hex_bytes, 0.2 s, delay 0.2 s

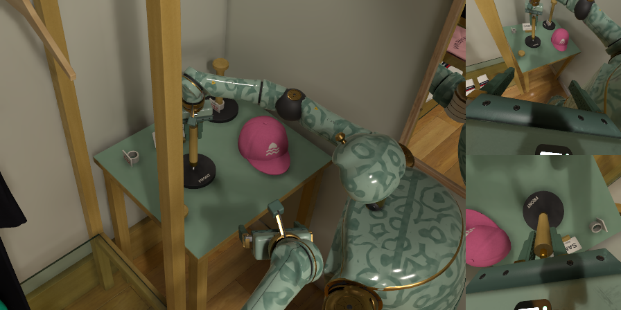R -61 1175 1220, 1 100 0, -97 1 -25, 27. L 129 933 688, -13 60 79, 99 3 14, 110. Base. Camera 1349, 4 72 70, 100 -5 0

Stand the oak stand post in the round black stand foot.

8017FD843800800800CDD800800800800800800000800800800
